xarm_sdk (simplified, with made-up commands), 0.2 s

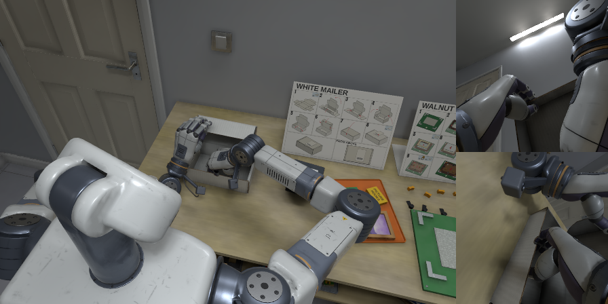R 562 -37 21, 27 -9 -96, 12 99 -6, 44, tips 15 17 124, 21 76 125, 4 76 126, -12 77 122, -28 78 109. L 614 29 186, 95 -31 6, 7 0 -100, 0, tips 15 -40 124, 21 -53 124, 4 -53 125, -13 -53 122, -27 -51 109. Base. Camera -141 -211 894, 67 15 -72, 24 -97 2
right.set_servo_cartesian([562.2, -37.4, 20.7, -176.5, 16.4, 174.4])
right.set_gripper_position(392)
right.move_thumb(14.7, 17.1, 124.1)
right.move_index(21.3, 76.3, 125.3)
right.move_middle(4.0, 76.5, 125.6)
right.move_ring(-12.4, 77.0, 122.1)
right.move_little(-27.7, 78.4, 109.4)
left.set_servo_cartesian([613.7, 29.4, 186.4, -86.4, 1.3, -107.8])
left.set_gripper_position(0)
left.move_thumb(14.8, -39.8, 123.9)
left.move_index(21.3, -53.0, 124.5)
left.move_middle(4.1, -53.4, 124.9)
left.move_ring(-12.8, -53.2, 122.4)
left.move_little(-27.4, -50.5, 109.5)
base.move(0.0, 0.0, 0.0)

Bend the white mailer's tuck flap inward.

right.set_servo_cartesian([563.9, -41.0, 6.1, -174.6, 16.0, 174.6])
right.set_gripper_position(427)
right.move_index(22.4, 83.9, 126.4)
right.move_middle(4.0, 76.3, 125.5)
right.move_ring(-12.4, 76.8, 122.1)
right.move_little(-27.7, 78.6, 109.4)
left.set_servo_cartesian([616.6, 29.2, 184.1, -86.7, 1.4, -107.7])
left.set_gripper_position(1)
left.move_thumb(16.4, -50.8, 119.9)
left.move_index(20.8, -47.8, 122.8)
left.move_middle(4.5, -47.4, 122.1)
left.move_ring(-12.1, -47.1, 120.0)
left.move_little(-27.2, -50.4, 109.4)
base.move(0.0, 0.1, 0.0)
